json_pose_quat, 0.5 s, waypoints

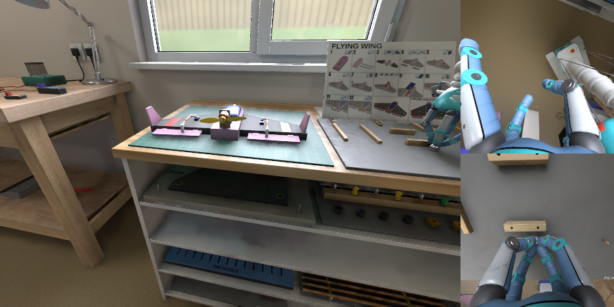R 208 -735 36, 0 1 -100, -100 6 0, 5, tips 0 -11 123, 9 0 123, 0 8 122, -9 0 123. L 397 253 196, 0 0 -100, 24 -97 0, 26, tips 0 20 123, 96 0 108, 0 -19 123, -93 0 111. Base. Head -36 28. Camera 151 -53 232, 72 -52 -46, -58 -81 0
{"right": {"position": [0.208, -0.735, 0.036], "rotation": [0.005, -0.686, 0.728, 0.004], "gripper": 0.005, "thumb": [0.000, -0.011, 0.123], "index": [0.009, 0.000, 0.123], "middle": [0.000, 0.008, 0.122], "ring": [-0.009, 0.000, 0.123]}, "left": {"position": [0.397, 0.253, 0.196], "rotation": [0.001, 0.993, 0.121, -0.001], "gripper": 0.026, "thumb": [0.000, 0.020, 0.123], "index": [0.096, 0.000, 0.108], "middle": [0.000, -0.019, 0.123], "ring": [-0.093, 0.000, 0.111]}, "base": [0.000, 0.000, 0.000], "head": [-0.621, 0.481]}

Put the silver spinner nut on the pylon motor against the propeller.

{"right": {"position": [0.200, -0.726, 0.035], "rotation": [0.004, -0.686, 0.727, 0.005], "gripper": 0.007, "thumb": [0.000, -0.012, 0.123], "index": [0.011, 0.000, 0.124], "middle": [0.000, 0.009, 0.122], "ring": [-0.010, 0.000, 0.124]}, "left": {"middle": [0.000, -0.020, 0.123], "ring": [-0.096, 0.000, 0.108]}, "head": [-0.619, 0.481]}
